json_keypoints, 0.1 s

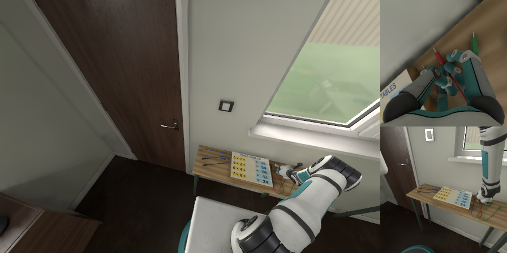R 631 -393 26, 64 -6 -76, -76 7 -64, 14, tips 0 28 100, 23 -8 147, 7 4 143, -7 4 143, -23 -8 147. Base. Camera 19 204 1017, 65 17 -74, 25 -97 0
{"arm": {"points": [553.8, -386.2, 117.7, 643.6, -394.1, 36.7, 618.1, -391.9, 15.1], "thumb": [0.0, 27.8, 99.7], "index": [23.3, -7.7, 147.0], "middle": [7.4, 4.2, 142.9], "ring": [-6.8, 4.0, 142.9], "little": [-23.3, -7.7, 147.0]}, "base": [0.0, 0.0, 0.000]}

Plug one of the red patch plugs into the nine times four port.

{"arm": {"points": [553.2, -385.9, 127.2, 637.8, -393.2, 41.8, 622.6, -391.9, 28.9], "thumb": [0.0, 27.5, 99.6], "index": [23.8, -8.1, 147.0], "middle": [-0.9, 2.9, 139.7], "ring": [1.5, 2.6, 139.3], "little": [-23.8, -8.1, 147.0]}}
